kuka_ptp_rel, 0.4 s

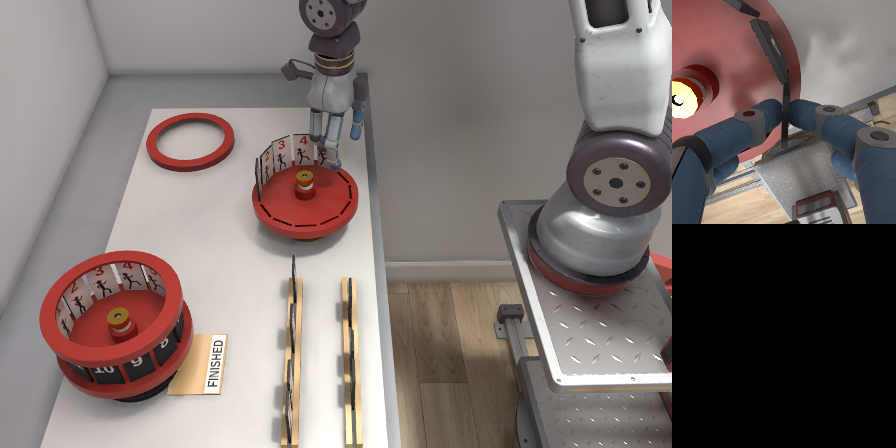R joints 28 18 125 0 38 86, 655 -201 156, -1 1 -100, -42 -91 0, 0, tips 19 -7 146, 18 9 147, -18 41 147, -18 -41 146. Torso joints 411. Base. Camera 677 619 807, -2 -70 -72, -100 3 0

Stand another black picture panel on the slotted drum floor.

GRIP(8.4)
SET_thumb({thumb_x -0.2, thumb_y -9.4, thumb_z 0.1})
SET_index({index_x 0.0, index_y 9.5, index_z 2.7})
